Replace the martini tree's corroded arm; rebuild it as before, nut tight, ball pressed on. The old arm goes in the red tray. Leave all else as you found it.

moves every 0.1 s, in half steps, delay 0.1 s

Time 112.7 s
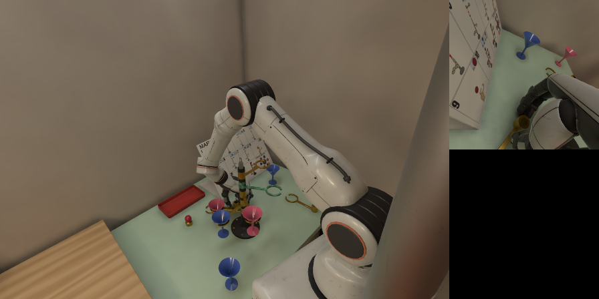C528 R496689466491600504595507532040t522536676i534596678m509597678r486557589l469556580e513546393

R498436496500496500500r500500503l501500502
R491416491499492498500r500500503l500500502
R480404487501486497500r500499502l501500503
R471404483501480497500
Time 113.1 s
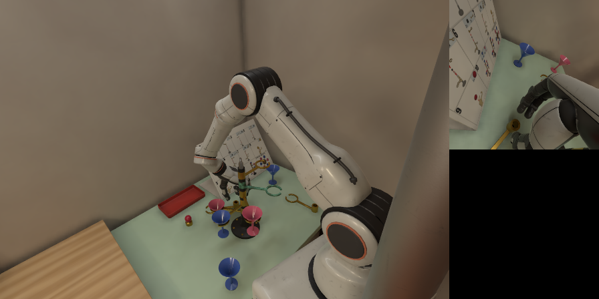C528 R494674465491600504593507536040t522536676i534597678m509597678r486558593l469556582e515538389

R467408478500476496500
R466408477498474496500
R464406477498474496500
R465404479500474496500
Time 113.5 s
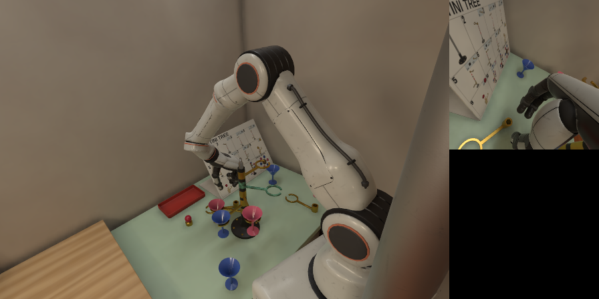C528 R487654460493600503585505552040t522536676i534597678m509597678r486557594l470556584e519526378

R466404477500474496500
R468406476499474498500
R474404475499474498500
R489406468500472496500
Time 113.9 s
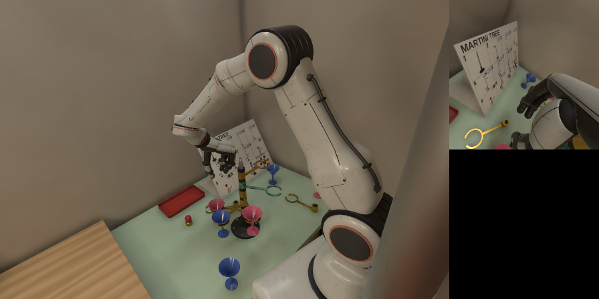C528 R480633455495600502573502568040t522536676i534597678m509597678r486557594l470556584e524516366

R506408462500470496500
R525412456501470497500
R544424454501470497500
R560434450501472497500
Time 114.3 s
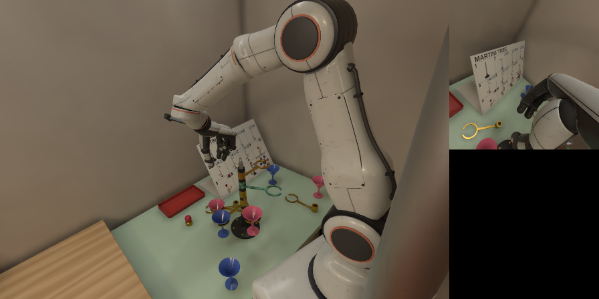C528 R483614447498600502556499583040t522536676i534597678m509597678r486557594l470556584e536507353

R569442450501474497500
R574448450501476497500
R567460456500478496500
R552478465500484496500
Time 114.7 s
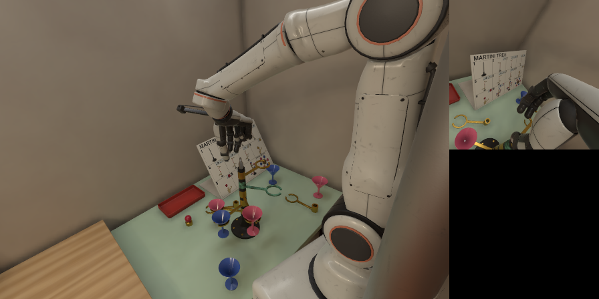C528 R498602436499600504539497592040t522536676i534597678m509597678r486557594l470556584e556502335

R535504476499490498500
R521534488499494498500
R511556495
R504566498
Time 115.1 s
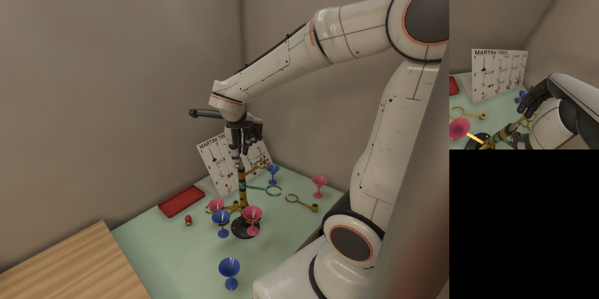C528 R504605432500600504531496595040t522536676i534597678m509597678r486557594l470556584e564502327

R500558500500500500500
R500542500
R502524499
hold
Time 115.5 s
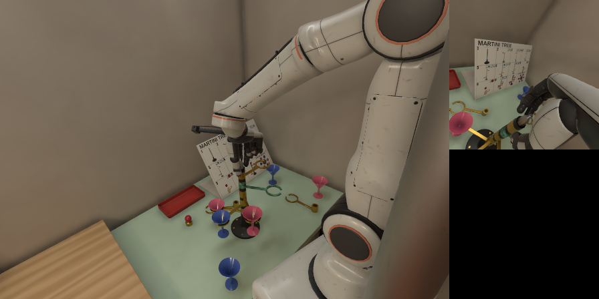C528 R504617432501600504531496595040t522536676i534597678m509597678r486557594l470556584e559502331

hold
hold
Rt500505500i500496500m500494499
Rt500510500i500490500m500488499
Rt499511500i500489500m500488500
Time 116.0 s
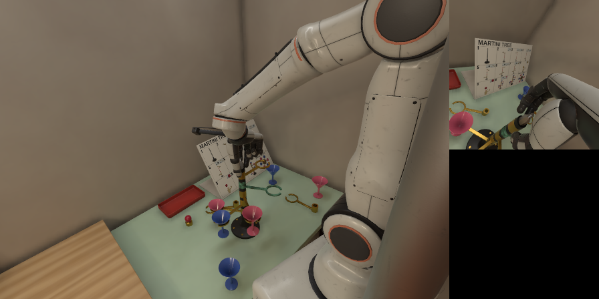C528 R504617432501600504531496595038t522536676i534596678m509596678r486557594l470556584e559502332

Rt499510500i500490500m500491500
Rt500501500i499500500m499500500
Ri499500499m499499499
Rt501504498i499498499m500497498r500501496l500500497
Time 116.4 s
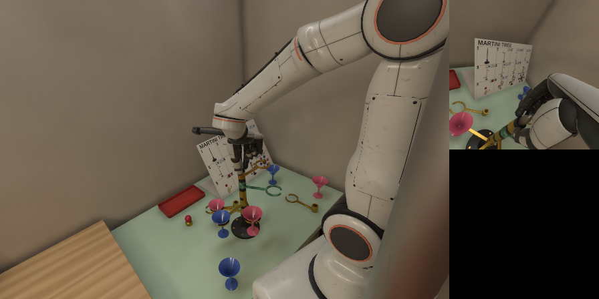C528 R504617432501600504531496595020t521545677i534587679m509587679r486557594l470556584e559502332

Rt501504498i500497499r500500496l501500496
R502490499t500502499m500498499r500500496
R502474499t500503499m500497499r500500496l501501496
R502456499r500500496
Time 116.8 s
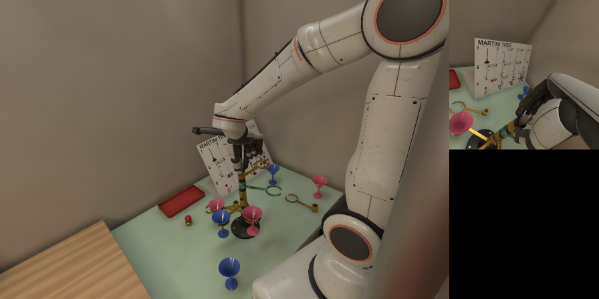C528 R504617432501600504531496595020t522546676i534587678m509587678r486557590l470556581e559502331

R502442499r500501496l501501497
R501440497t500504499i499497499r500501496l500501497
R501448497r500501496l500501497
R500464500t500505499i499497499m500497499r499501496l500501497
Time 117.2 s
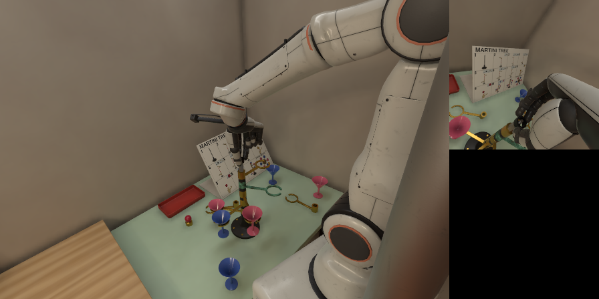C528 R504606432500600504531496595020t522546676i534587678m509586678r486557585l470557577e564502327

R501486502t501506499m499496499r499501497l500501497
R501498502t501507498i500496499r499502498
Rt500504499i500497500m500498499l500501499
Rr500502499
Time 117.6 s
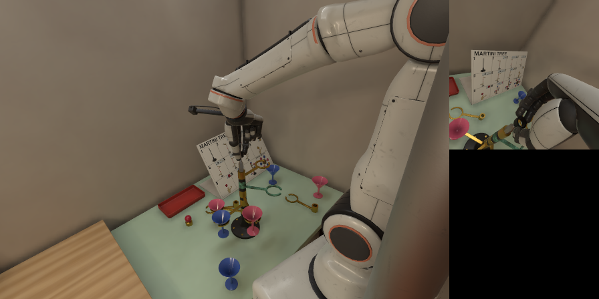C528 R504601432500600504531496595019t522546676i533587677m508585678r486559581l469559573e565502326

R504490503500498500500r500502499
R506476513500494500500t500505499m500497499
R511464532500488500500
R521460556500478500500
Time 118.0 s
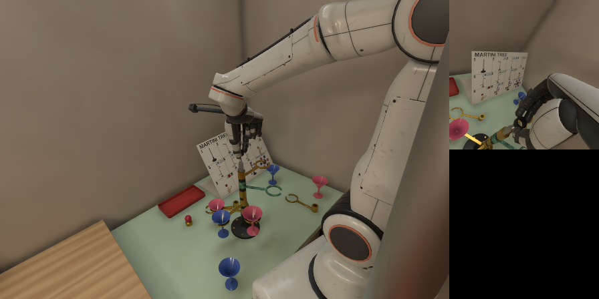C528 R505599433500600504529496596020t522545676i534586678m509586677r486561580l469559573e565502325

R529464577500468500500
R533472591502464499500t500507499i499496499
R535484594503464501500t500508498m500496499
R535492594503466501500
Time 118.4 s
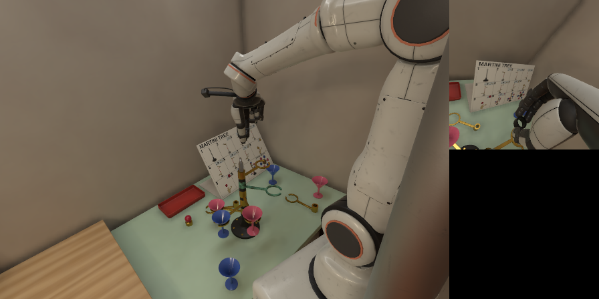C528 R510592448501600502508498600019t522545676i534586678m509586677r486561580l469559573e562502327

R533502591504466500500t500509498i499495499m500495499
R530516579505466502500
R525530564505468502500i499494498
R520546550505470502500
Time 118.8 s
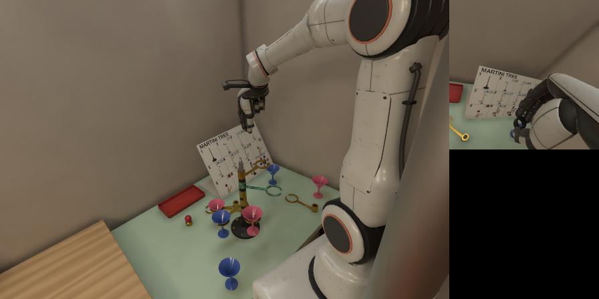C528 R515593467500600502481498598019t522546676i533586678m509585678r486561580l469559573e557502339

R517558539505470502500
R513568527505472502500
R509576518504472500500
R505586511503470501500
